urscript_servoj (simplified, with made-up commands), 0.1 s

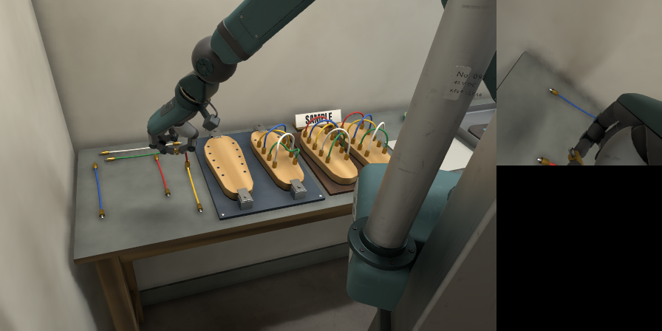R joints -83 32 105 13 -25, 134 563 151, 24 -10 -97, -21 97 -15, 2, tips 18 33 107, 18 55 109, 6 45 63. Torso joints 683. Base. Camera -436 279 612, 77 18 -61, 27 -96 6
servoj([-1.4408, 0.5559, 1.8314, 0.2202, -0.4290])
rq_move(250)
set_thumb([0.018, 0.033, 0.107])
set_index([0.018, 0.055, 0.109])
set_middle([0.006, 0.045, 0.063])
set_torso([0.683])
set_base([0.000, 0.000, 0.0000])

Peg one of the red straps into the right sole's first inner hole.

servoj([-1.4112, 0.5669, 1.7773, 0.3805, -0.3346])
rq_move(254)
set_thumb([0.018, 0.035, 0.104])
set_index([0.020, 0.048, 0.104])
set_middle([0.006, 0.044, 0.064])
set_base([0.000, 0.000, -0.0004])
